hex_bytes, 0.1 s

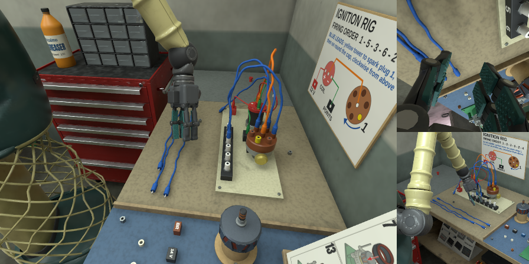R -47 392 500, 0 87 -49, 66 -37 -66, 44. Base. Camera 520, -1 61 79, 100 1 0

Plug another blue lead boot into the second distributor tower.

7B08138397E878C737983800800800
